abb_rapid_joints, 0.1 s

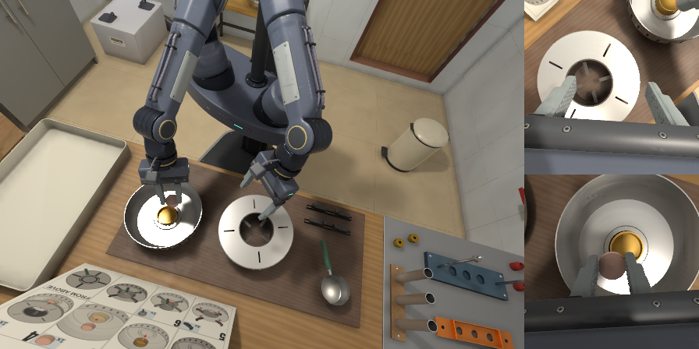R joints -58 62 -46 85 45 37 138, 545 90 103, 31 26 -92, 64 -76 0, 32. L joints 126 -41 84 112 58 59 87, 450 289 193, 37 -19 -91, -47 -88 0, 84. Torso joints 492. Base. Camera 687 372 759, -47 -16 -87, -53 84 13
T_ROB_R: MoveAbsJ [-58.0,62.1,-46.1,84.8,45.0,37.4,138.0], vmax, fine, tool0;
T_ROB_R: g_MoveTo 31.5;
T_ROB_L: MoveAbsJ [125.7,-41.0,83.6,111.8,57.5,59.4,87.5], vmax, fine, tool0;
T_ROB_L: g_MoveTo 84.5;
Set_torso [492.3];
Set_base [0.0,0.0,0.0];

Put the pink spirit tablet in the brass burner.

T_ROB_R: MoveAbsJ [-52.6,65.6,-43.6,80.3,46.1,36.3,135.2], vmax, fine, tool0;
T_ROB_R: g_MoveTo 0.0;
Set_base [0.0,-0.1,0.0];
